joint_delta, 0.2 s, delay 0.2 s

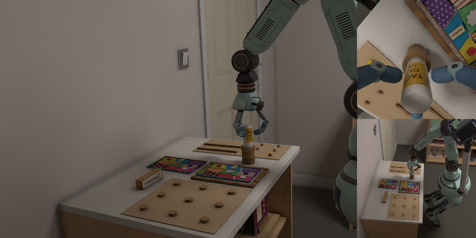R joints 8 2 129 2 39 -20, 323 -45 902, 0 0 -100, 98 18 0, 41, tips 0 -28 133, 25 14 133, -25 15 133. Torso joints 194. Base. Camera 50 1199 1253, 38 -90 -22, -93 -37 -7

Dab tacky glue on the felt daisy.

R500500500500500500485t500506500i493496500m508495499 B500500500
